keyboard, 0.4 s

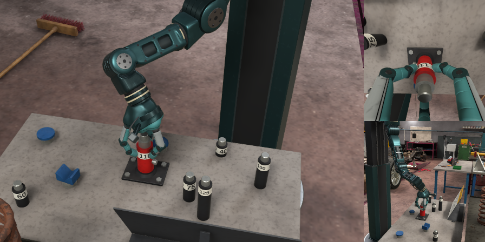R -81 840 888, 1 100 0, -76 0 65, 35, tips 0 -25 152, 23 13 152, -22 13 152. Base. Camera 924, 1 64 77, 100 -2 0

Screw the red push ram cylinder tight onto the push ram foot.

> d1 r1 e45 x15
